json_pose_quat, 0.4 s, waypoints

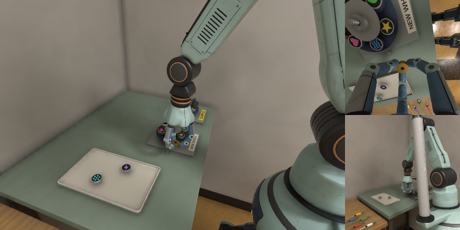R 351 9 79, 1 0 -100, -77 64 0, 21, tips 0 -18 146, 16 9 146, -17 9 146. Base. Camera 171 424 456, 38 -77 -51, -88 -47 7
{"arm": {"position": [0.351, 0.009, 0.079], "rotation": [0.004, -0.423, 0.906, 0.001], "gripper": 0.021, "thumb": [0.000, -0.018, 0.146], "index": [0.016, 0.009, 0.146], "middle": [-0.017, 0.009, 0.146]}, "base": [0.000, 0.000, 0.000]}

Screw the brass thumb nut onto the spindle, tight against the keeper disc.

{"arm": {"position": [0.405, -0.077, 0.111], "rotation": [0.000, -0.514, 0.858, -0.002], "gripper": 0.007, "thumb": [0.000, -0.007, 0.141], "index": [0.002, 0.001, 0.138], "middle": [-0.002, 0.001, 0.138]}}
